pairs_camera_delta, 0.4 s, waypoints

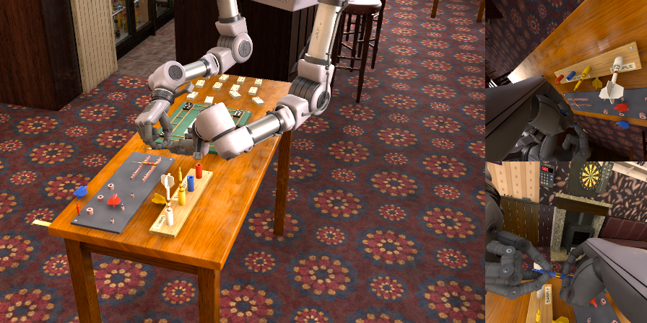R -222 -31 1478, 21 97 10, -65 21 -73, 0, tips 15 37 109, 21 54 110, 5 45 63, -12 43 56, -28 40 51. L -183 -36 1458, -87 8 49, -49 -29 -82, 0, tips 16 -40 124, 21 -50 125, 5 -53 125, -12 -42 56, -28 -39 51. Base. Camera 940, 2 -85 -52

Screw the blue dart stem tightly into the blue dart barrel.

R: position x=+0 y=+0 z=+0 rotation rx=+0.0 ry=+0.1 rz=+0.0 thumb thumb_x=+4 thumb_y=+13 thumb_z=-7 index index_x=-1 index_y=-14 index_z=-10 middle middle_x=+0 middle_y=+0 middle_z=+0 ring ring_x=+0 ring_y=+0 ring_z=+0 little little_x=+0 little_y=+0 little_z=+1 | L: position x=-1 y=-3 z=-1 rotation rx=-44.2 ry=+2.4 rz=+20.0 thumb thumb_x=+1 thumb_y=-11 thumb_z=-3 index index_x=+0 index_y=+5 index_z=-2 middle middle_x=+0 middle_y=+5 middle_z=-2 ring ring_x=+0 ring_y=+0 ring_z=+0 little little_x=+0 little_y=+0 little_z=+0 | base forward=+0 left=+0 turn_left=+0.0
